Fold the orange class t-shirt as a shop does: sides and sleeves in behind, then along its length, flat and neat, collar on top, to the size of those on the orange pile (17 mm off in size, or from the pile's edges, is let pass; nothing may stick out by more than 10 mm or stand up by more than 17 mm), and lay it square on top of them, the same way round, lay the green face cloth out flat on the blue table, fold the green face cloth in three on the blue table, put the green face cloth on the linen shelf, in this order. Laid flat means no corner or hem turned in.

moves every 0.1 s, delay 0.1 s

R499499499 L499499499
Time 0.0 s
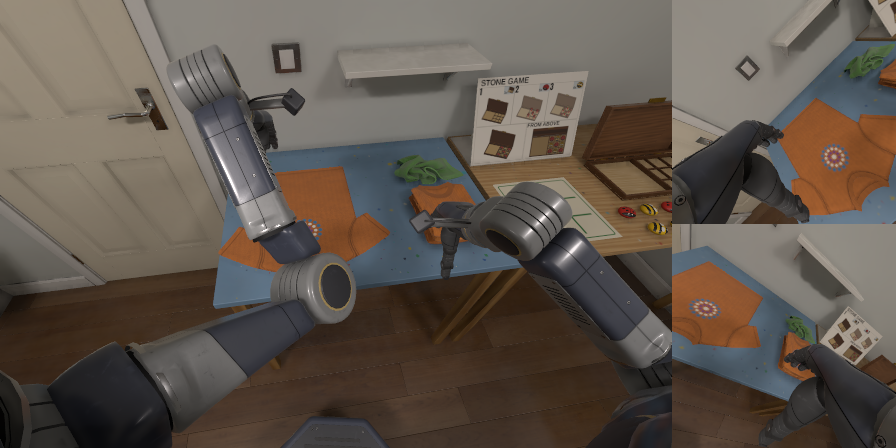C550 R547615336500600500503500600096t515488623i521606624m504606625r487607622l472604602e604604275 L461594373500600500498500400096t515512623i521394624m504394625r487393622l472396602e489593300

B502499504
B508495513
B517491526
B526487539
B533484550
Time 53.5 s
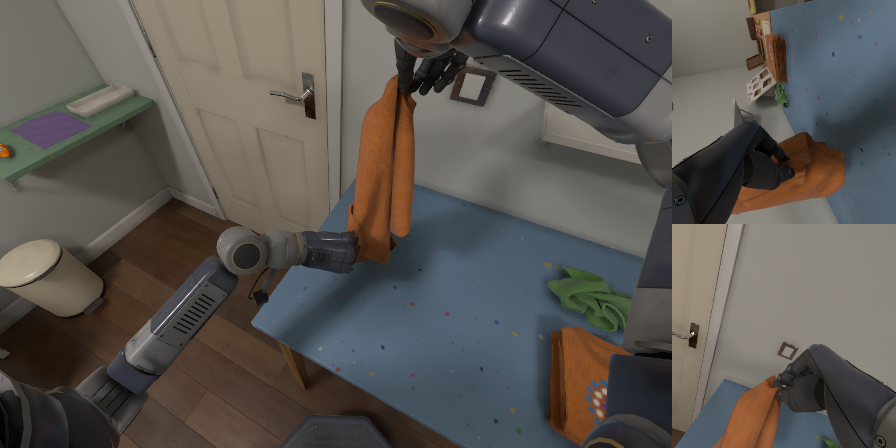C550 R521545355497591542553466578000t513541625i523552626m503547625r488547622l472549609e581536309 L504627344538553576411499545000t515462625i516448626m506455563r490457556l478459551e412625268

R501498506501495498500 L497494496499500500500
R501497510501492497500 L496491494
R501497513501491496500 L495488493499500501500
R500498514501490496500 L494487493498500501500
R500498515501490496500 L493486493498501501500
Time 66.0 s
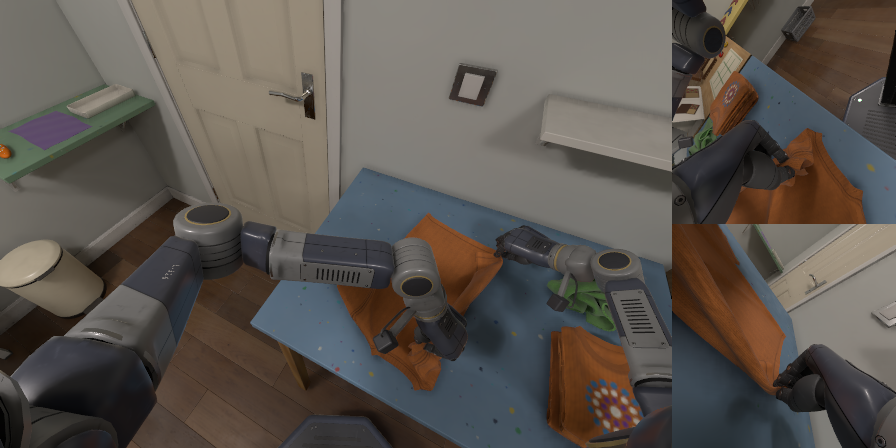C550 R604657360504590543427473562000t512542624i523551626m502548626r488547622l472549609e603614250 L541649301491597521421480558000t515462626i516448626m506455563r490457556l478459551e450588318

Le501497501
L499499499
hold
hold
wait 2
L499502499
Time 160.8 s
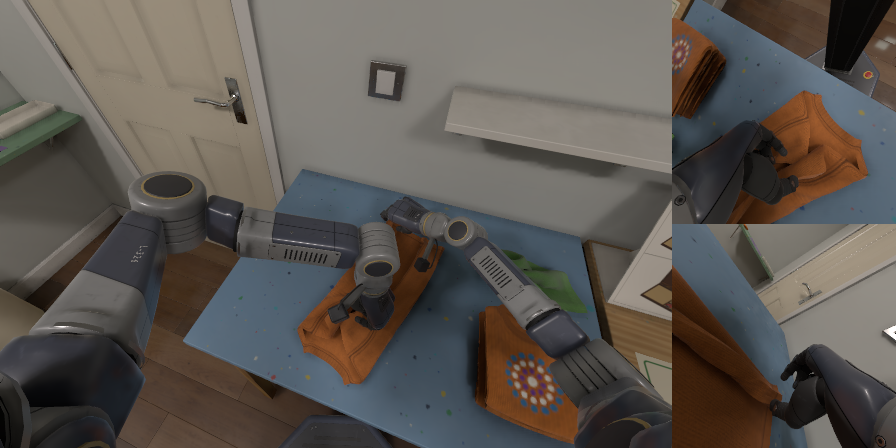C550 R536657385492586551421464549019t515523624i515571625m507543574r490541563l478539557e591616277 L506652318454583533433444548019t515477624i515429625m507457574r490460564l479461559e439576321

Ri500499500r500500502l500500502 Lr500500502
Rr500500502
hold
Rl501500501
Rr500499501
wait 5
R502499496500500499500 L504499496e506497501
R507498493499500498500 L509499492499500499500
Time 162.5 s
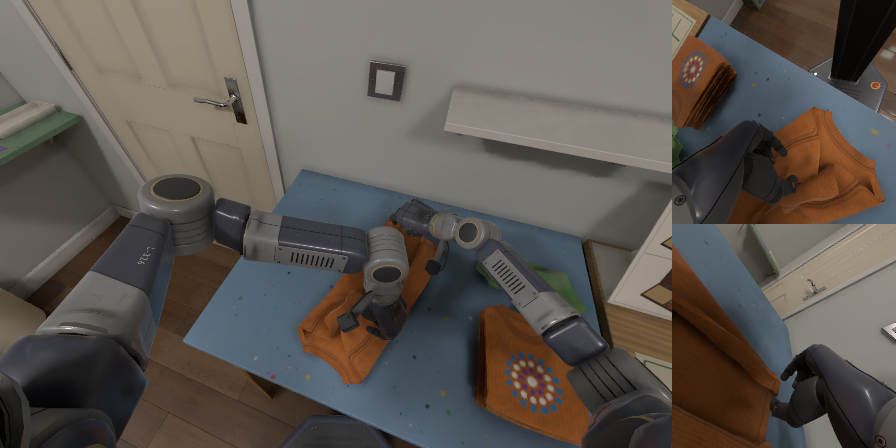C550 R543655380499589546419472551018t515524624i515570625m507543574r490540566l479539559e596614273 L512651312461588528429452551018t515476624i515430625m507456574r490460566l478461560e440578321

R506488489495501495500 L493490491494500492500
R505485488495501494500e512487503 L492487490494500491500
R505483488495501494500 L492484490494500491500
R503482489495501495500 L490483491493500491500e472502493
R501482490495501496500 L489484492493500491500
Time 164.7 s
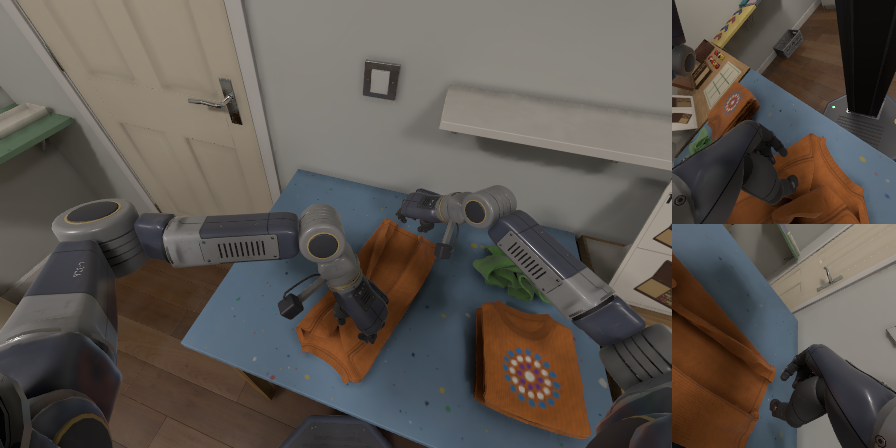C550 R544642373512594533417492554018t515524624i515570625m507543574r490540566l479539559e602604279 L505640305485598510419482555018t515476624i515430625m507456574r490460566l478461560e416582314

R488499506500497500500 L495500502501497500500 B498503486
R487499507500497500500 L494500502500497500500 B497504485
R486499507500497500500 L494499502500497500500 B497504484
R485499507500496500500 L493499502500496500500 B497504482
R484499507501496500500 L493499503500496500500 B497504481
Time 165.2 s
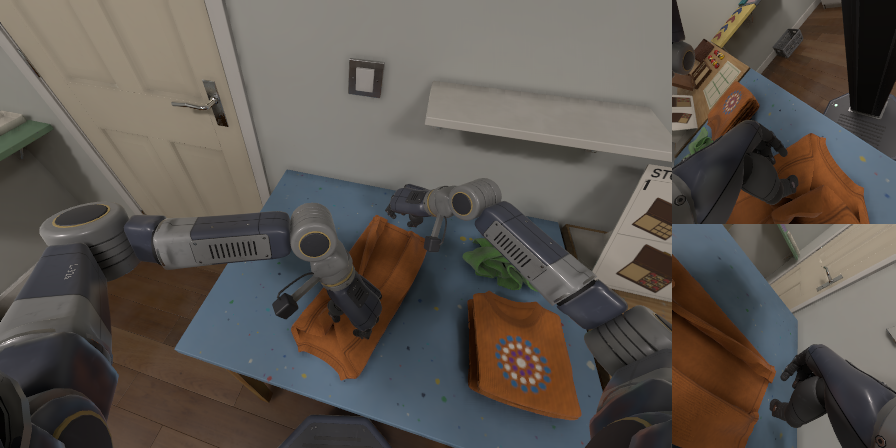C550 R537642377510594533414492550018t515524624i515570625m507543574r490540566l479539559e599602285 L502640307484598509415482550018t515476624i515430625m507456574r490460566l478461560e413582312

R483499508501496500500e492494515 L493500503500496500500 B496505480
R482499508500496500500 L493500503500496500500e492497497 B496505479
R481499507500495500500 L492500503500496500500 B496505478
R480499507500495500500 L492499503500495500500 B496506478
R481499508500495500500 L492500503500495500500 B496506477
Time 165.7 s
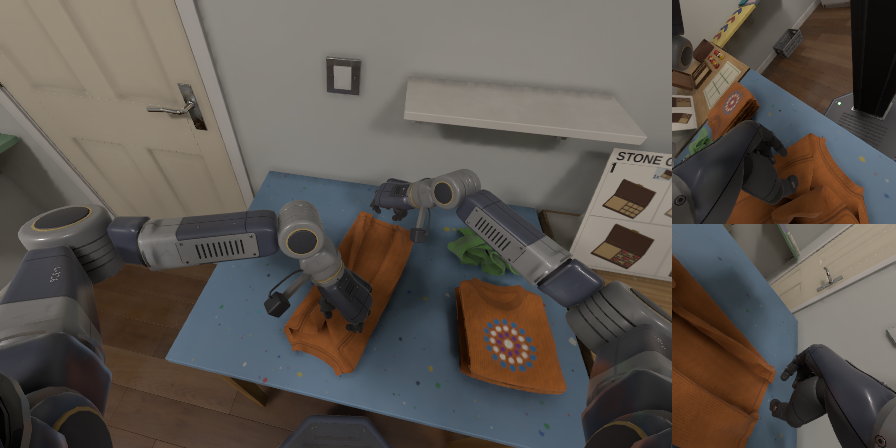C550 R528642382507594534410492542018t515524624i515570625m507543574r490540566l479539559e593599293 L498640309484598508412482543018t515476624i515430625m507456574r490460566l478461560e408582310

R480499507501495500500 L491500503500495500500 B496506476
R479499507501496500500 L492499503500495500500 B496506476
R479499507500496500500 L492499502500495500500 B496506476
R479499506500495500500 L491500502500496500500 B496505476
R479499506500495500500 L491500502500496500500 B496505477
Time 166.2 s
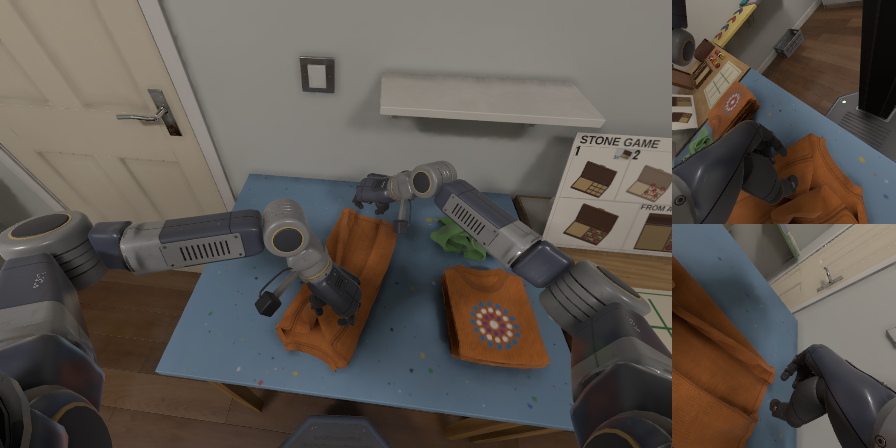C550 R516642386505594535406492534018t515524624i515570625m507543574r490540566l479539559e585597300 L493640311483598506408482534018t515476624i515430625m507456574r490460566l478461560e404582307

R480499505500495500500e484494513 L492500502501495500500 B496506477
R480499504501495500500e485494512 L492499502501495500500 B496506477
R480500504501496500500e484496510 L491499502500495500500 B496505477
R480499504500496500500e482496510 L492500502500496500500 B496505478
R482499504500496501500e483496509 L493500502500496500500 B497505479
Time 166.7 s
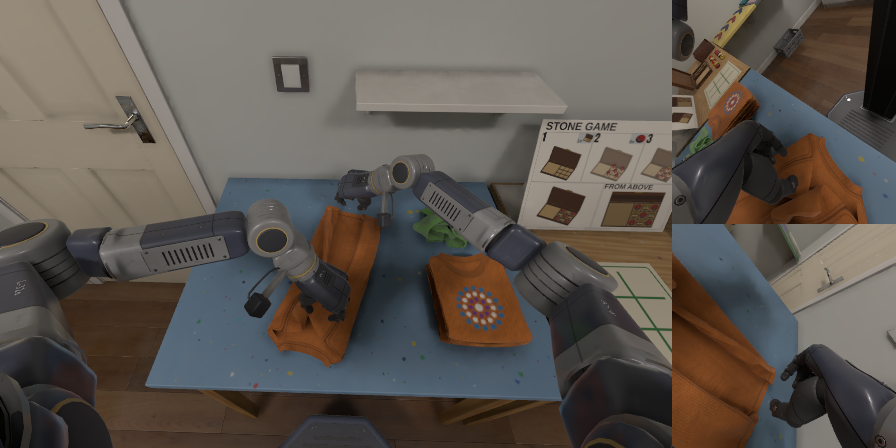C550 R505642389502594535404492525018t515524624i515570625m507543574r490540566l479539559e577595306 L489640313483598505405482526018t515476624i515430625m507456574r490460566l478461560e399582303

R483499503500496501500 L494499501500496500500 B497505480
R483500502500496500500 L494499501500496500500 B497504482
R484499501500496500500 L494500500500497500500 B497504483
R486498501501497500500 L494500500500497500500 B497504484
R487499501501497500500 L495499500500497500500 B497504485
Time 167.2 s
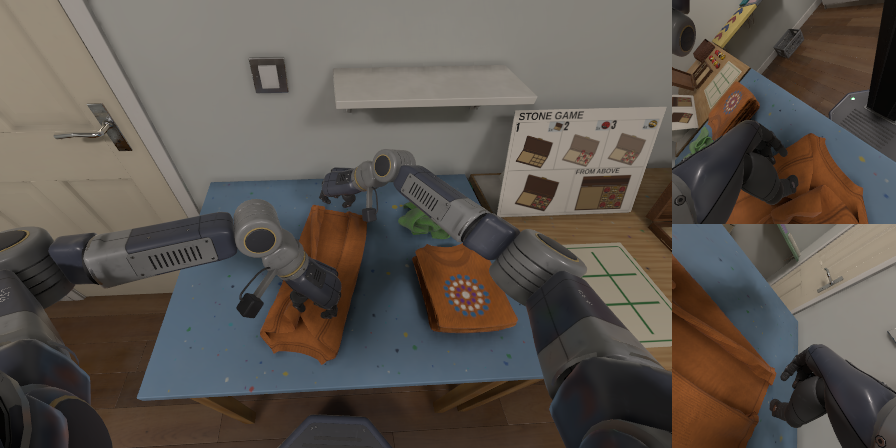C550 R495642391498594535402492518018t515524624i515570625m507543574r490540566l479539559e569593310 L485640313483598503404482519018t515476624i515430625m507456574r490460566l478461560e395582299

R488499501500497500500 L495499500500497500500 B497503486
R489499500500498500500 L495500500500497501500 B498503488
R491499500500498500500 L497500500500498501500 B499503490
R493500500500498500500 L498500500500499500500 B499502491
R494500500 L498500500500499500500 B499501493
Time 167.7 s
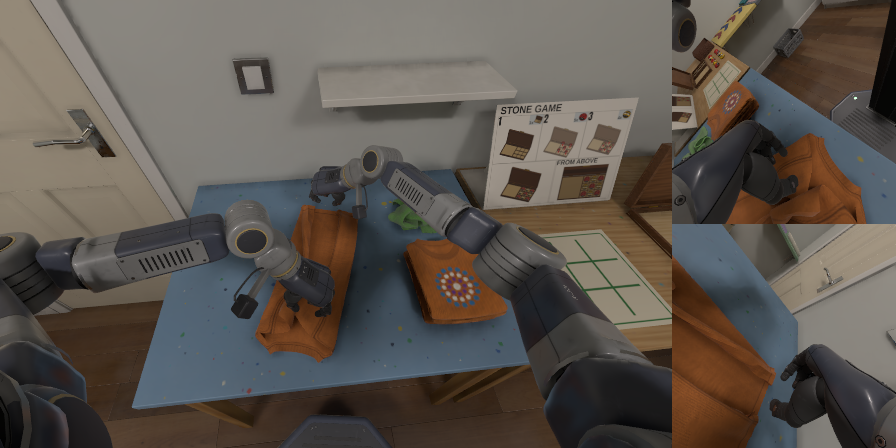C550 R489642392497594535401492513018t515524624i515570625m507543574r490540566l479539559e563592312 L483640314482598502403482515018t515476624i515430625m507456574r490460566l478461560e393582297

R497499499 L499499499500499500500 B499501495
R498498498500499500500 B499501497
L500499499
R500499499
L500500499
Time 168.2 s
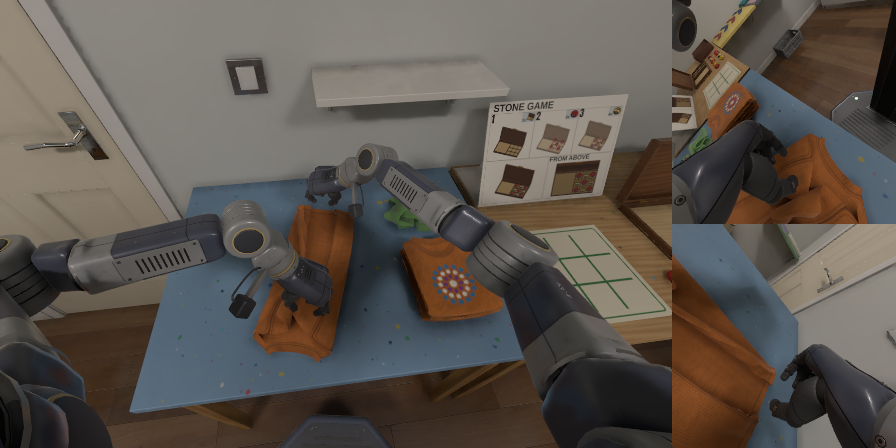C550 R487642392497594535401492512018t515524624i515570625m507543574r490540566l479539559e561592313 L482640314482598502403482514018t515476624i515430625m507456574r490460566l478461560e393582297

hold
hold
R502498499498503501500t500497500i500503500 L498498502500498499500t500504500i500497500
R504498500496506503500t500495500i500504500 L494496507499496499500t500505500i500496500
R507498501494509504500 L492494512498494498500
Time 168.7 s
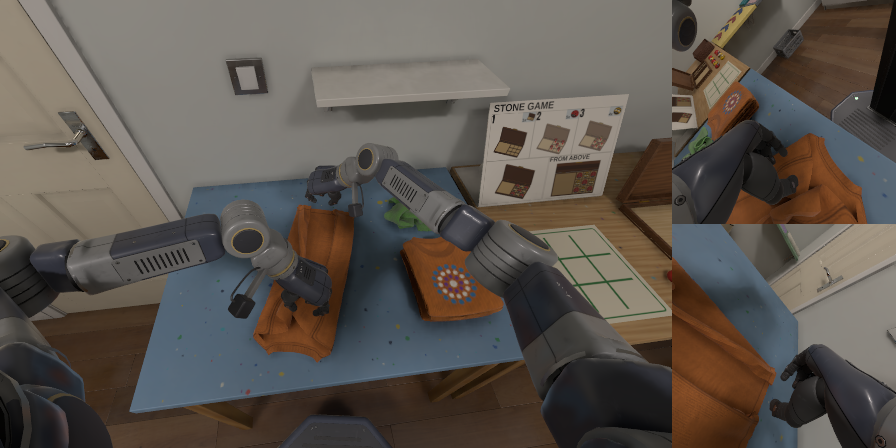C550 R488642393497594533402491515020t515523624i515571625m507543574r490540566l479539559e561592313 L481639315483599501402483512020t515478624i515428625m507456574r490460566l478461560e391582295

R508498501493512505500 L490493515498492498500
R508498501492513505500 L490494516498491498500
R508498501492512505500 L491494516498490497500
R508498502493512505500 L492495516498490497500
R508498501493512505500 L492496517498490497500
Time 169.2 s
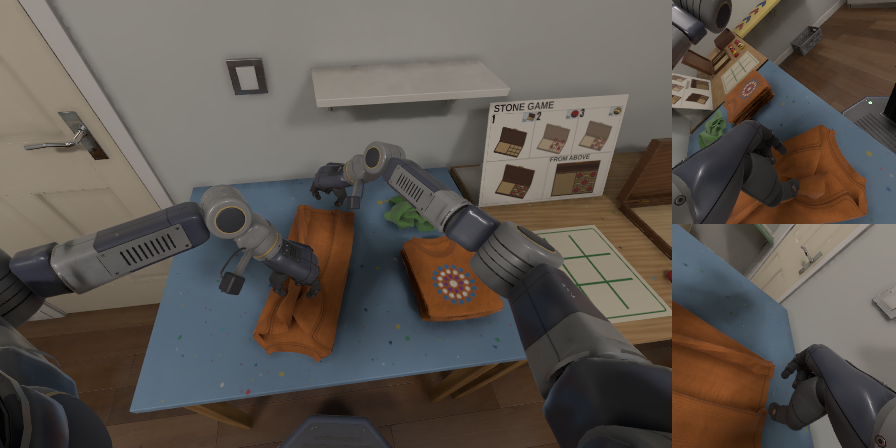C550 R492642394494598520408486538025t515519624i515574625m507543575r490540566l479539559e564592312 L476636323488599495401488496025t515481624i515426625m507456574r490460566l478461560e388583291

R507498501493512505500 L492496517499491498500e497499497
R507499501493512505500 L493496517499491498500e498499498
R507499500494512505500 L494496518498490497500e499500499
R507499500494512505500 L494497518498489497500
R507499500494511504500 L494497518499489498500
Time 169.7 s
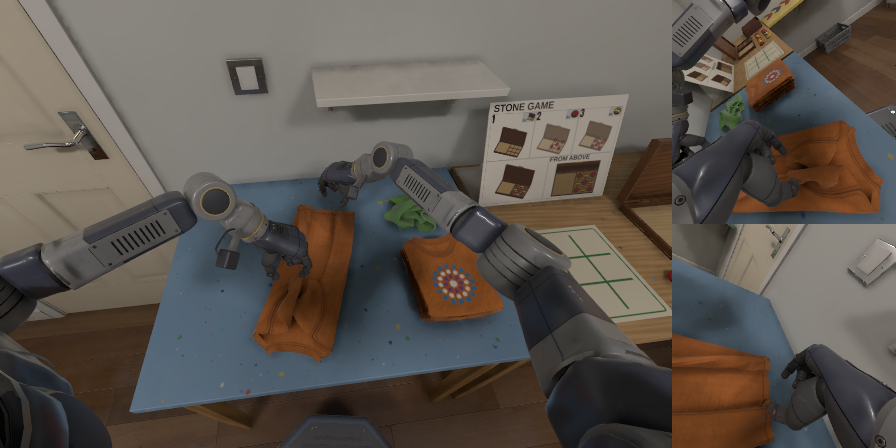C550 R495641394487599509421484560025t515519624i515574625m507543575r490540566l479539559e567593311 L472634334495599490403493478025t515481624i515426625m507456574r490460566l478461560e387583289

R507499500494511504500e504497500 L495498518499490498500
R506499500494511504500 L495498518498490497500
R506498500495511504500 L496498518498489497500
R505499500495511504500 L496499519499489498500
R505499500495511504500 L496499519499489498500
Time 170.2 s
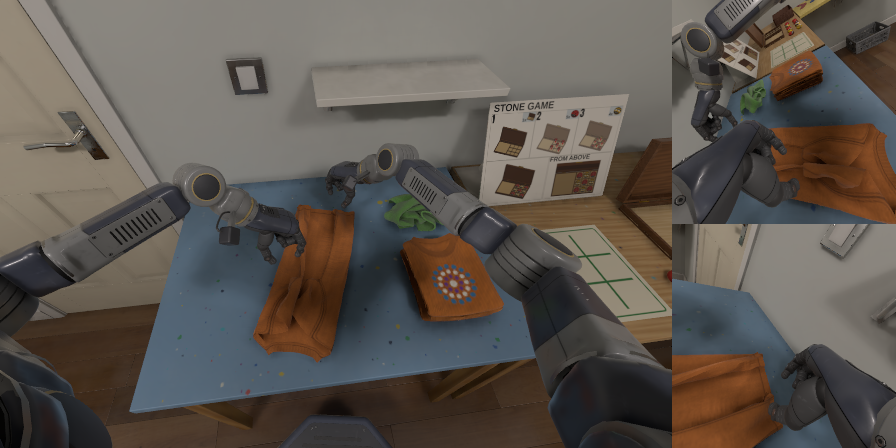C550 R498641395481598502437487577025t515519624i515574625m507543575r490540566l479539559e569592310 L469634344502599486409496459025t515481624i515426625m507456574r490460566l478461560e388584289

R505499499496511503500 L497499519499489497500e503500504
R505499499496511503500 L497499519499489497500
R505499499497511503500 L496499520499489498500
R504500499497511503500 L497499520499488498500
R504500499497511503500 L498500520499488497500
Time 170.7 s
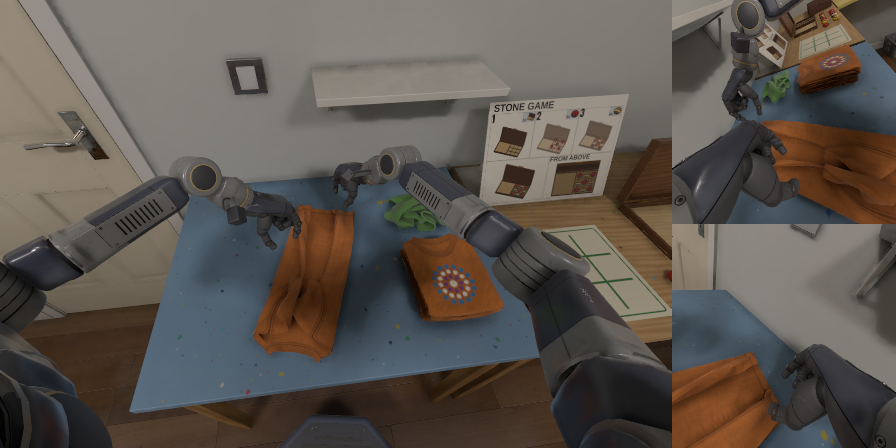C550 R500641395475597499456490589025t515519624i515574625m507543575r490540566l479539559e572593309 L467633355510598485420499440025t515481624i515426625m507456574r490460566l478461560e389585291

R503499499497511502500 L497500520499488497500
R503499498497510502500e502497500 L498501520499488498500e505498507
R503500498498510502500 L499503520499488498500e506498508
R504501498498511502500 L500504521499488498500e508500509
R504503496497510502500 L501505522499487497500e509502509
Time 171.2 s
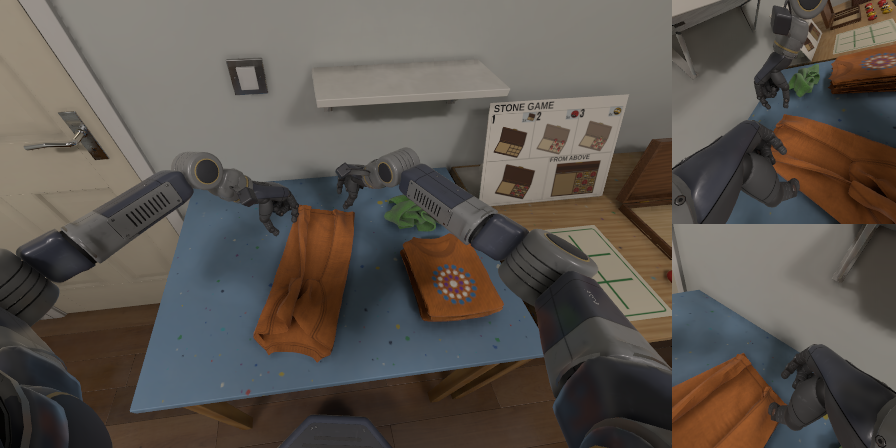C550 R502641395470595499475493597025t515519624i515574625m507543575r490540566l479539559e574593309 L466635367519597485435501424025t515481624i515426625m507456574r490460566l478461560e392585294

R503503496498510502500 L502507522499487497500
R503504496498510502500 L503509522499487498500
R503504495498510502500 L504509523499486498500
R503505495498510501500 L505510523499486498500
R502505494498510501500 L505511523499486498500
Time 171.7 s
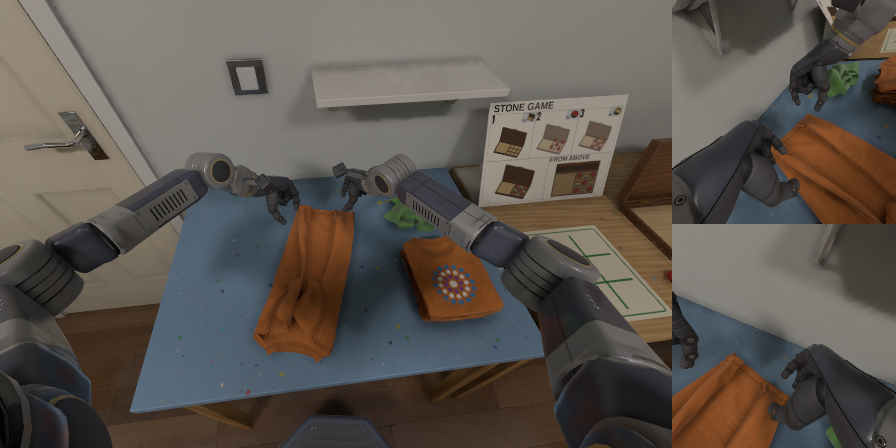C550 R503644393467594501495497600025t515519624i515574625m507543575r490540566l479539559e575596307 L467640381527596488457501410025t515481624i515426625m507456574r490460566l478461560e398587299

R502505494498509501500 L505512523500486498500e515500513
R502505494499509501500 L505512522500486498500
R502504495499508500500 L505510520499488498500
R501503496499506500500 L505508515499490499500
R501502497500505500500 L503506511500493500500
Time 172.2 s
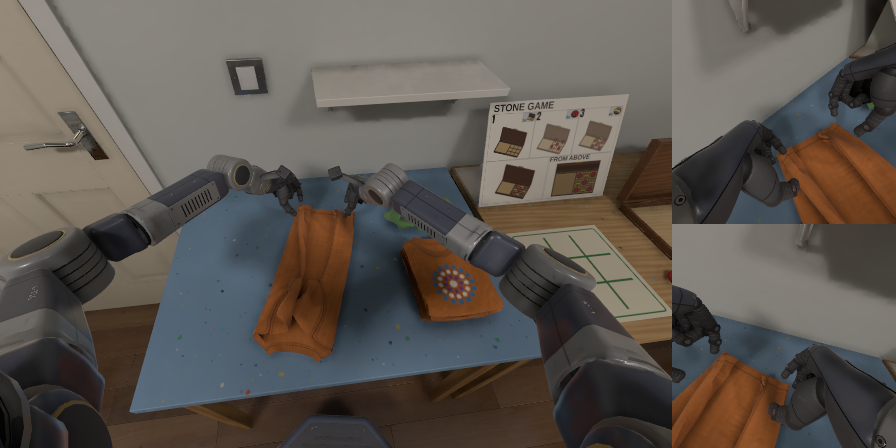C550 R504647391466594504511500599025t515519624i515574625m507543575r490540566l479539559e574598306 L470646393533594493480500402025t515481624i515426625m507456574r490460566l478461560e406587305

R501501497 L502503506501496500500
hold
hold
hold
hold
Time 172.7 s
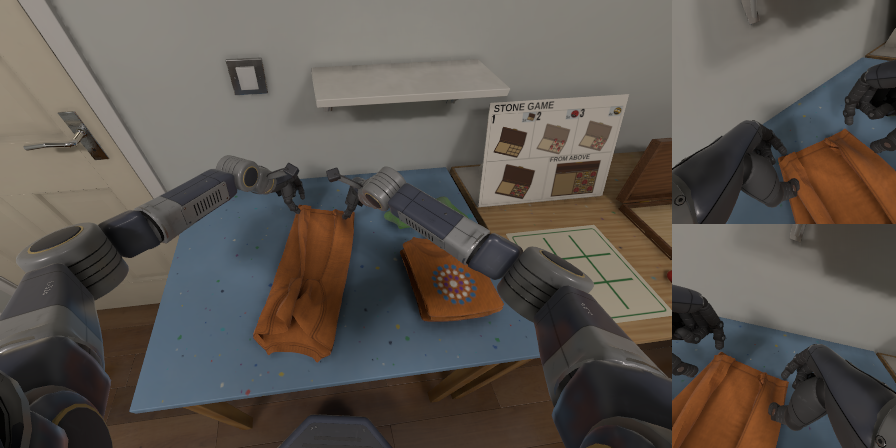C550 R504647391466594505515500599025t515519624i515574625m507543575r490540566l479539559e574599305 L471647396534594495485500401025t515481624i515426625m507456574r490460566l478461560e407588306

R500499499
Re500496503
hold
L501498499
hold
hold
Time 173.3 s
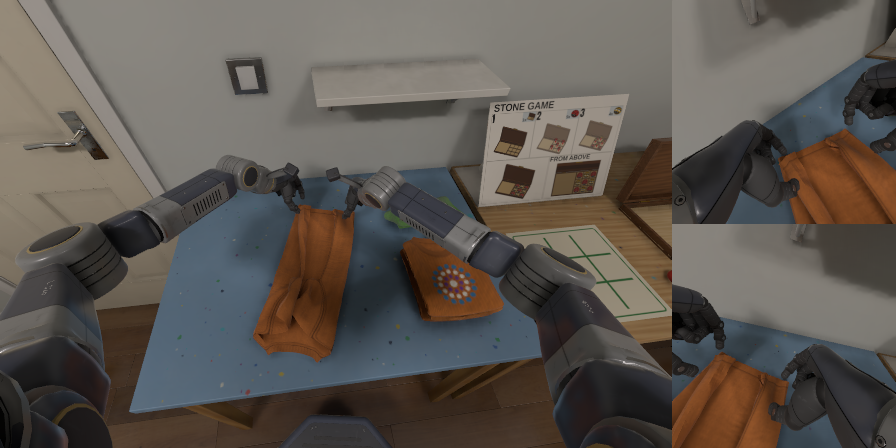C550 R504647391466594505514500599025t515519624i515574625m507543575r490540566l479539559e575598306 L471647396534594495485500401025t515481624i515426625m507456574r490460566l478461560e407587306

hold
R501503502 L499503501
R502507504 L499507504
R502511506 L499511506
R502514506 L498514506499500500500
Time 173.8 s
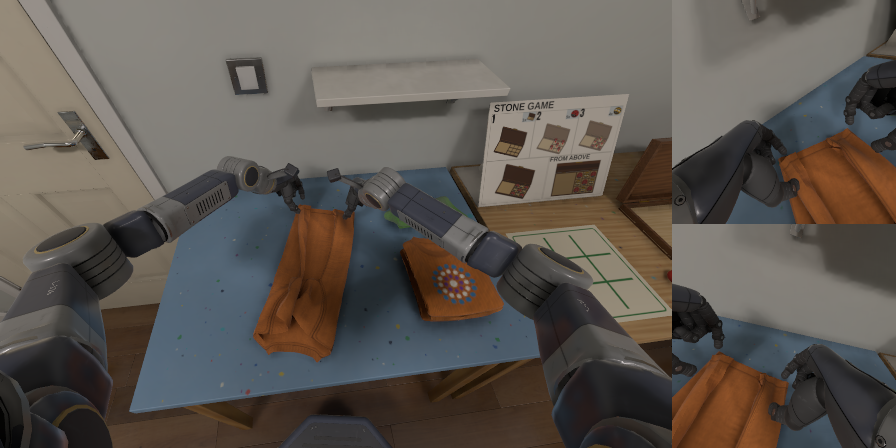C550 R504650393466594505514500599025t515519624i515574625m507543575r490540566l479539559e573598306 L470650398534594495485500401025t515481624i515426625m507456574r490460566l478461560e410589307

R502516505 L499515504
R501516503 L500515502
R500514500500500500500 L501515500
R500513499 L501514499
R500511499 L501511499e507503501
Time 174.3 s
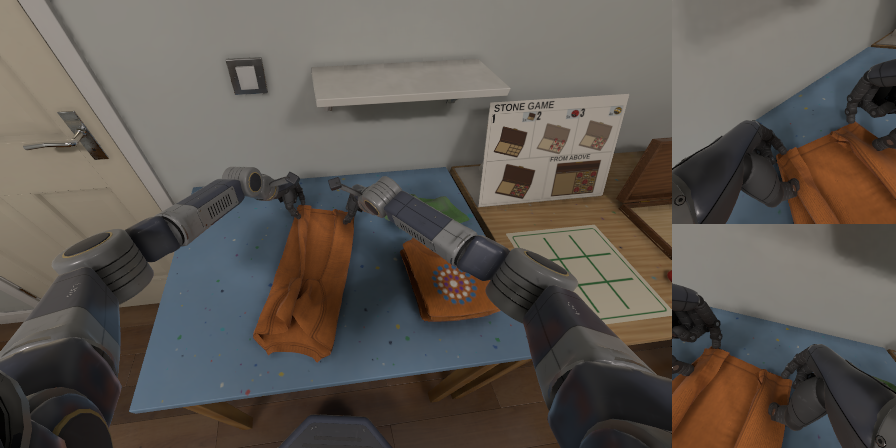C550 R505659395466594505514500599025t515519624i515574625m507543575r490540566l479539559e570601306 L470659400534594494485499401025t515481624i515426625m507456574r490460566l478461560e414593308

R500509499 L501508499
L500503499
hold
hold
hold
hold
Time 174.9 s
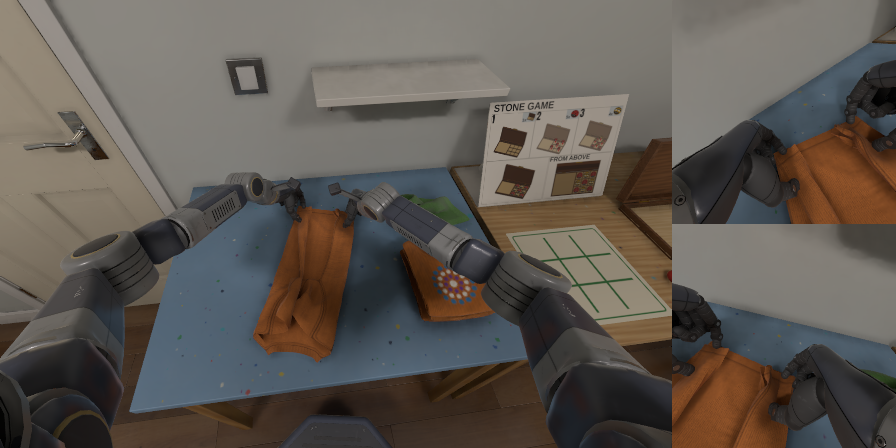C550 R505661395466594505514500599025t515519624i515574625m507543575r490540566l479539559e569601305 L470661400534594494485499401025t515481624i515426625m507456574r490460566l478461560e415594308

hold
Li499500500
R501499499
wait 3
R500500499 L501500498
R500501499
R499502498
R499503498 L501500499
R499503499 L501501499
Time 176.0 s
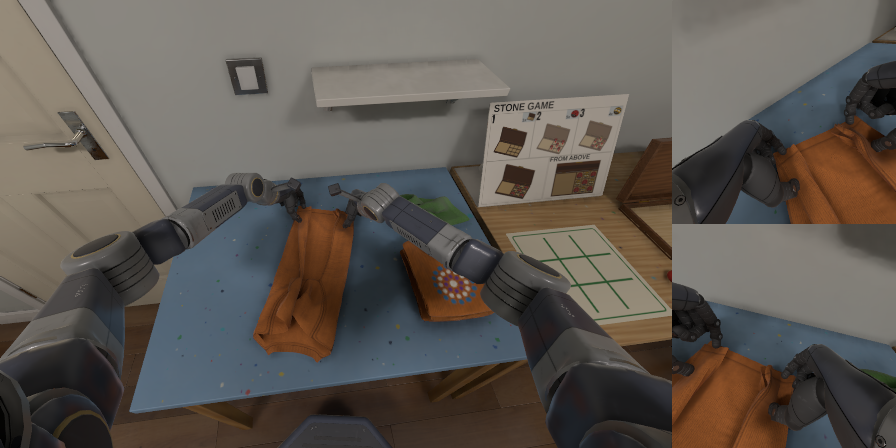C550 R504662395466594505514500599025t515519624i515574625m507543575r490540566l479539559e568602305 L470662400534594494485499401025t515481624i515426625m507456574r490460566l478461560e416594308

R499503499
R499503499 Li501499500
Rt500501500
R499503499 L501501499t499499501
hold
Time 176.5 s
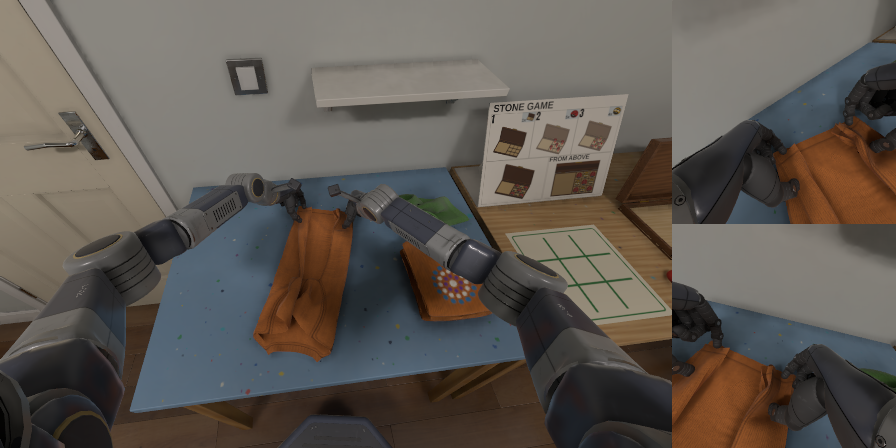C550 R504663395466594505515500599025t515519624i515574625m507543575r490540566l479539559e567602306 L470662400534594494485499401025t515481624i516425625m507456574r490460566l478461560e416594308

hold
Ri500501500
Li499500500
hold
Rt499501500 Lt500500499
R500503498t500505500i500496500 L500501498t500493499i500505500
R499503497 L500500497
R499503496 L500500497t500495500
R500503496t500505500i500496500 L500501497t500496500i500505500
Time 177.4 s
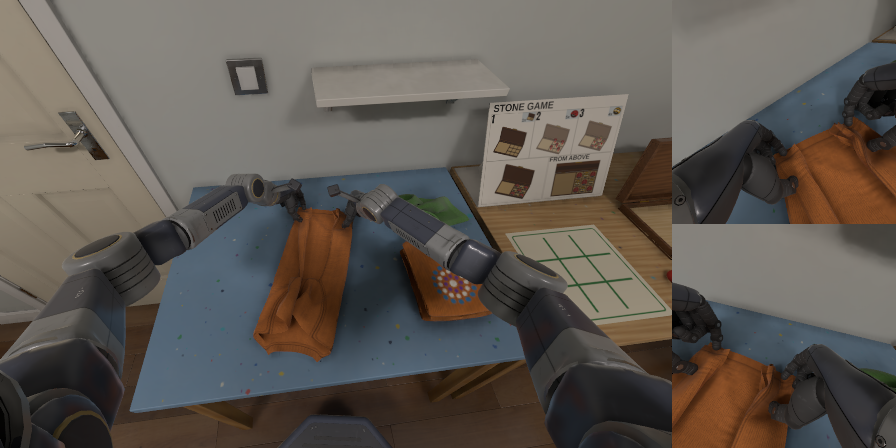C550 R504663395466594505514500599020t516522624i515571625m507543575r490540566l479539559e568602306 L470662399534594494485499401017t515476624i515429625m507456574r490460566l478461560e415594308

R500503496t499504500i500496500 L499501497t500496500i500505500
R500504496t499504500 L499500496i500505500
R499504496t499504500i500496500 L500501496t500496500i500505500
R499504496t499504500i500496500 L500501497t499496500i500505500
R500504496t499504500i500496500 L500501497t499496500i500505500
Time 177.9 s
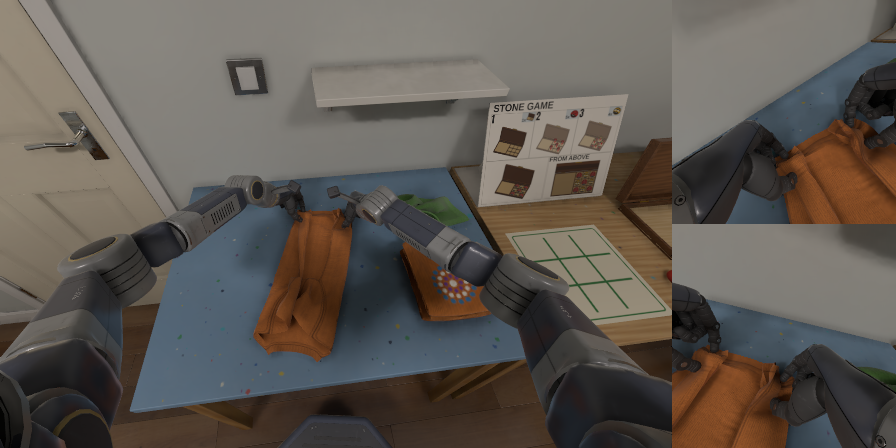C550 R504663394466594505514500599013t516527624i515567625m507543575r490540566l479539559e568603305 L470662398534594495485500401010t515471624i515436626m507456574r490460566l478461560e414595307

R500504495t500504500i500496500 L500502496t500496500i501506500
Rt499505500i500496500 L500502496t500495500i501506500
R500504496i500495500 L500502496500500500500t500495500i501506500
R500504496t499504500i500495500 L500502496t500495500i501507500
R500504496t499505500i500495500 L500502496t500494499i501508499
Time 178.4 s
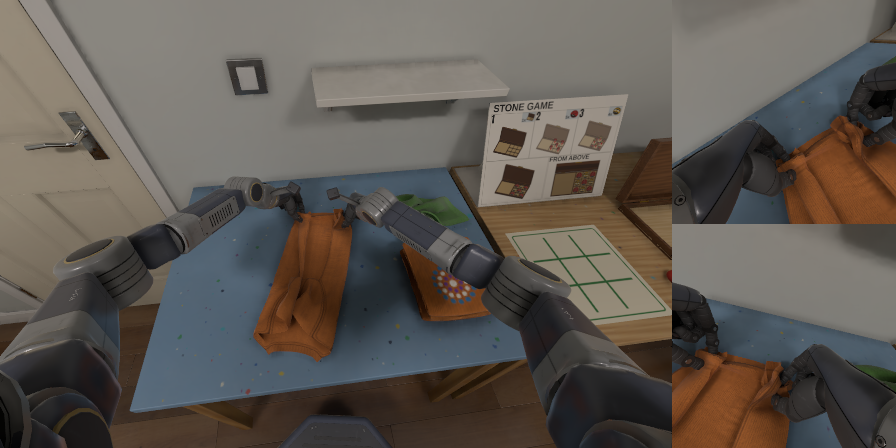C550 R504663393466594505514500599005t516532625i516561626m507543575r490540566l479539559e569603305 L470662397534594495486500401003t515467625i516441627m507456574r490460566l478461560e413595307

R500504496t499505500i501494500 Lt500493499i501509498
Rt499505500i501494500 L501503497t499493499i500504498
Rt499506500i501494500 Lt500495499i501508498
Rt499506499i501493499 L500502498t500489497i502513496m500500498r500500498l501499498
Rt499507499i501493498 Lt501485495i503519494m500500497r500500497
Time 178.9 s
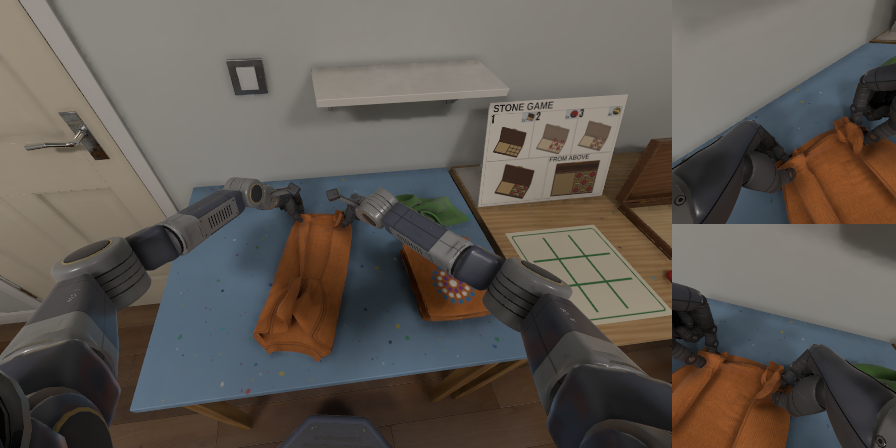C550 R504663392466594505514500599000t516537625i516555626m507543575r490540566l479539559e569604304 L470662397534594495486500401000t516465625i516443627m507456574r490460566l479461559e413595307

R500503499t499502499i501492498 Lt501483494i503520493m500500497l501500497
Rt498504499i500497499 Lm500500497r500500497l501500497
Rt499509497i501492497m500500499r500500499 Lt501483494m500500497r500500497
Rt500516495i502487495m500500497r500500497l500500497 Lm500500497l500500498
Rt500520494i503484494 Lm500500497r500500497l500500498
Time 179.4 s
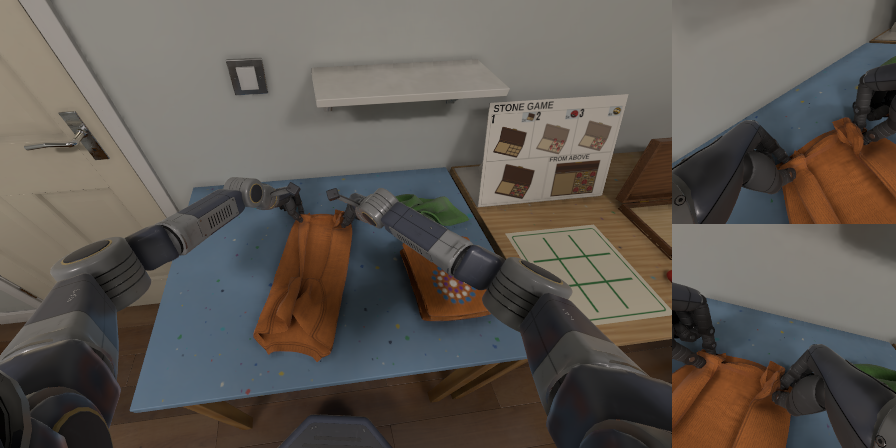C550 R503663392466594505514500599000t516536625i517551625m507543573r490540565l479539559e569604304 L470662397534594495486500401000t516465625i516445626m507456569r490460561l479460555e412595306

Rt500521493i503484493m500500497r500500497l501500497 Lm500500497l500500498
Rm500500497r500500497l501501498 Lm500500497r500499497l500499498
Rt500521493i501483493m500500497l501501498 Lm500500497l500499498
Rm500500497r500500497l500500498 Lm500500497r500499498
R500501498m500500497r500500497l500500498 L500500498m500499498l500499498
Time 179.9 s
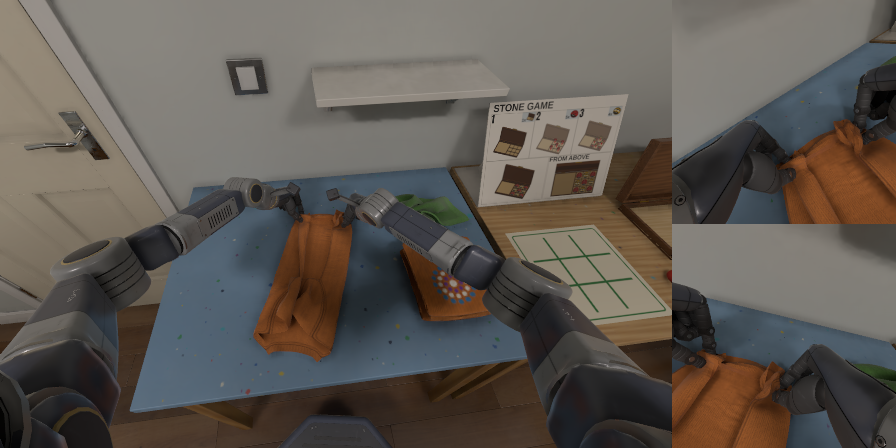C550 R503663392466594505514500599000t516537626i517551625m507543569r490540560l479540555e569604304 L470662397534594495486500401000t516465625i516445626m507456564r490459558l479460552e413595306

R500495497m500500497l500500498 L501495496r499499499
R498488495m500500497r500501498l500501498 L502489494l500499499
R496479492500500500500m500500497l500501498 L502481492i503518493r499499499
R497475490r499501498 L501476490501500500500r500498499
R497474488501500500500m500501498r499501499l500501499 L500475487502500500500
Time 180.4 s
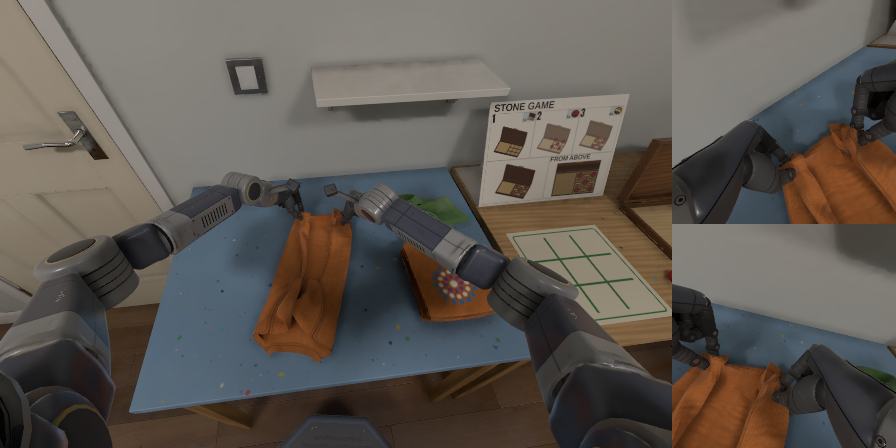C550 R502655389466594505515500599000t516537626i517551625m507544564r490541557l479541552e572603303 L471655393534594495486500401000t516465625i516446626m507455563r490458556l478458551e408592304

R498475486502500500500e509495500 L499475486502500500500e484489495
R498476485502500499500m500501499r500502499 L498476486502500499500e484489494
R498478484502500499500 L498477484502500499500
R498479483503500500500 L498478482503500500500
R498480482503500500500 L498480481503500500500
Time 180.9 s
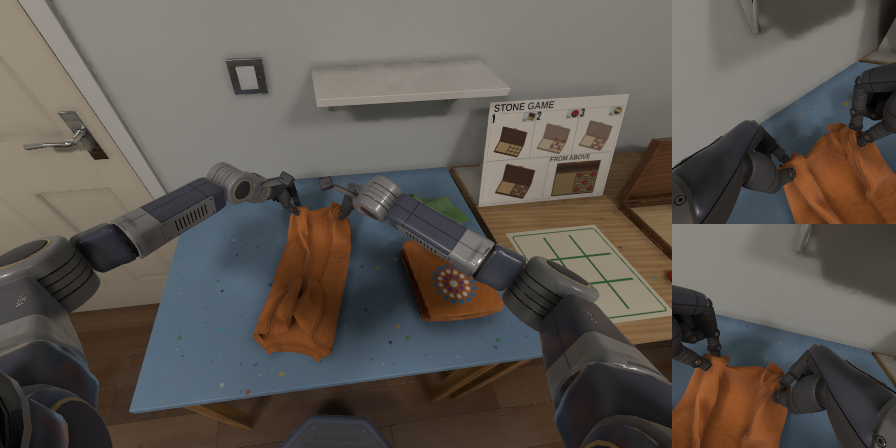C550 R501642381467594509515495599000t516537626i517551625m507545563r490543556l478542551e577602302 L470642386534594500486505401000t516465625i516446626m507455563r490457556l478458551e398587299

R497481480504499499500 L498481480503501499500
R497482478504500499500 L497482478504501499500
R497484477504500500500e506501495 L497483477504500499500e485498484
R497486476504500500500e506501495 L497486476504500499500e486499483
R497489475504500499500 L497489475504500500500
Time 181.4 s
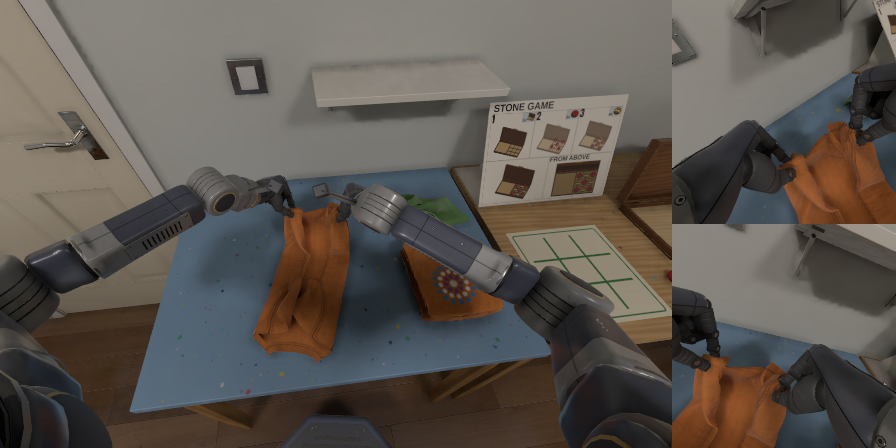C550 R499633370468593517515487598000t516537626i517551625m507545563r490543556l478542551e581603299 L468633375536593507486513402000t516465625i516446626m507455563r490457556l478458551e389587290

R496491474504500499500 L497492474503500500500
R496492474504500499500 L497493473504500499500
R496494473504500499500e502506494 L496494473504500499500
R496496472504500500500e502506494 L496495473504501499500
R496498472504499499500 L497497472504501499500
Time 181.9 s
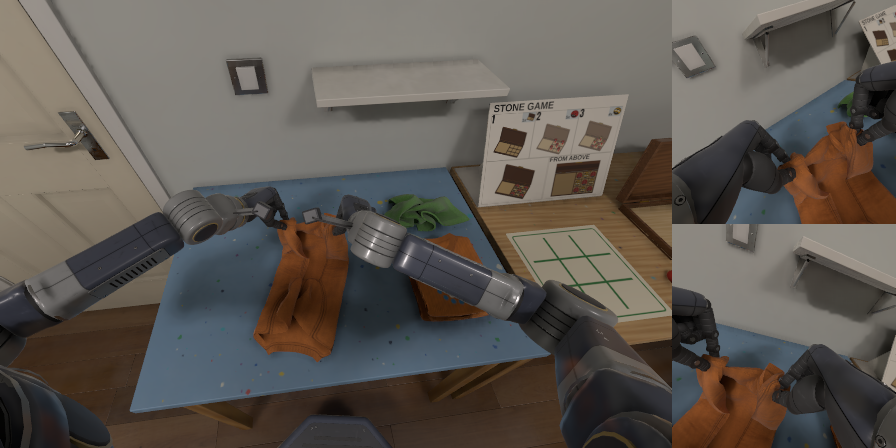C550 R497629356469592524515479597000t516537626i517551625m507545563r490543556l478542551e583607295 L466629361537592514486521403000t516465625i516446626m507455563r490457556l478458551e383592276

R496500473504499499500 L497500472504500500500e494510472
R496503473504500499500 L496503472504500500500e496510470
R496506473504500499500 L496505473504500499500e498512467
R496507473504500499500 L496507473504500499500
R496508474504500500500 L497508474504500500500
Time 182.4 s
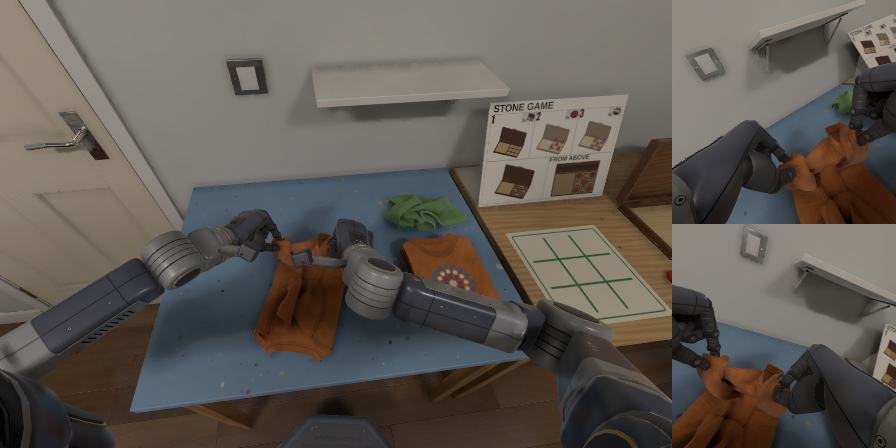C550 R495631342471590532514471595000t516537626i517551625m507545563r490543556l478542551e582613290 L463631346538590522487529405000t516465625i516446626m507455563r490457556l478458551e382599257

R497510475504500500500 L497510475504500500500
R497512476504500499500e499507492 L497513476504501499500
R497515477503500499500e499506494 L497515477503501499500
R496517479503500499500e499506493 L496517479503500500500
R496518480503500500500e498506492 L497518480503500500500
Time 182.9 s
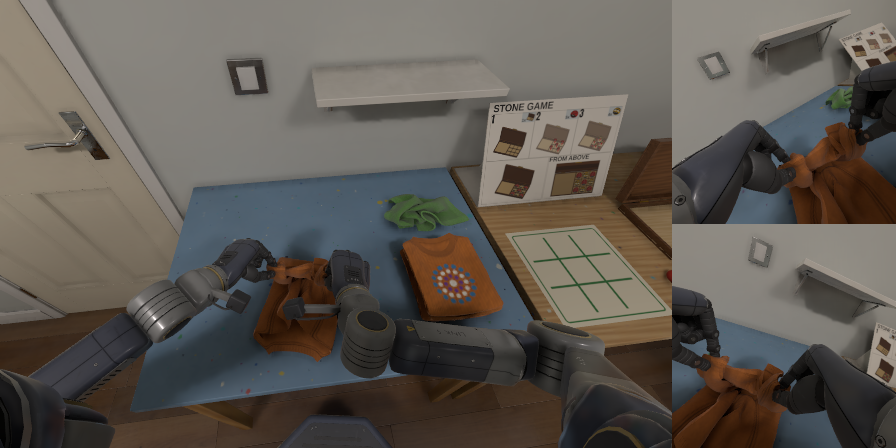C550 R493638330471588538513465593000t516537626i517551625m507545563r490543556l478542551e582617285 L461638334539588529487536408000t516465625i516446626m507455563r490457556l478458551e385604237

R497519480503500500500e499505493 L497519481503500500500e505498474
R498520481502500499500 L497519482502500500500e500493482
R499519484502500499500 L498519484501500499500e494488492
R499517487 L499518487501500499500e492488500
R499514491501500500500 L499514490e493491502
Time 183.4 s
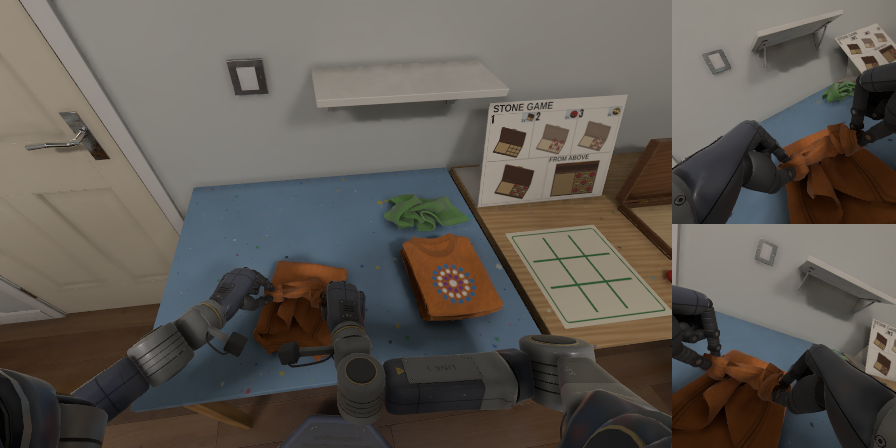C550 R492649321472586542513460591000t516537626i517551625m507545563r490543556l478542551e581620282 L460649326539586532487540409000t516464625i516446626m507455563r490457556l478458551e385601228

R499509493 L500509492501501500500e496494501
R500504496 Le498497501
hold
hold
hold
hold
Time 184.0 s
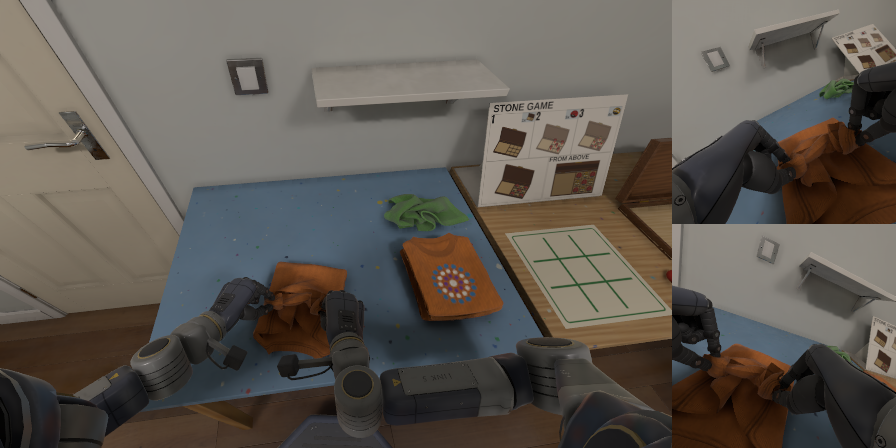C550 R491651319472586542513460591000t516537626i517551626m507545563r490543556l478542551e580620281 L460651324540586532487540409000t516464625i516446626m507455563r490457556l478458551e384599228

hold
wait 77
R501502498 L500502499499500501500
R501505498498500501500 L500505498498499501500
R501507498497500501500 L500506498498499501500
R501507498 L500506498497500501500
